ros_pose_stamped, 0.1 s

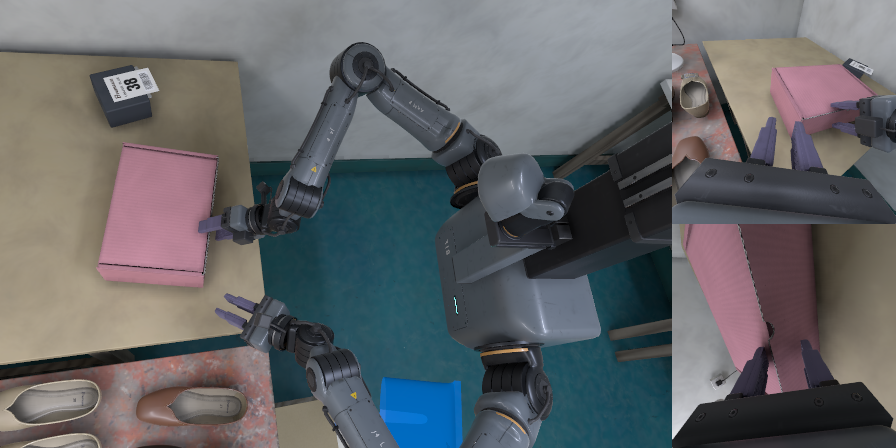R 610 -152 98, 72 -5 -70, -69 5 -72, 47. L 577 46 186, 75 -46 -47, -52 -86 0, 24. Base. Camera 625 241 1173, -27 -35 -90, -96 6 26
right_pose: {position: {x: 0.6096, y: -0.1524, z: 0.0976}, orientation: {x: -0.627, y: 0.675, z: -0.284, w: 0.266}}
right_gripper: {position: 0.0467}
left_pose: {position: {x: 0.5769, y: 0.0457, z: 0.1855}, orientation: {x: 0.826, y: -0.231, z: 0.496, w: 0.138}}
left_gripper: {position: 0.0239}
base: {forward: 0.0000, left: 0.0000, turn_left: 0.000}

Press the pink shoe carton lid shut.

right_pose: {position: {x: 0.6095, y: -0.1524, z: 0.0925}, orientation: {x: -0.626, y: 0.673, z: -0.289, w: 0.267}}
right_gripper: {position: 0.0464}
left_pose: {position: {x: 0.5768, y: 0.0458, z: 0.1851}, orientation: {x: 0.826, y: -0.230, z: 0.496, w: 0.138}}
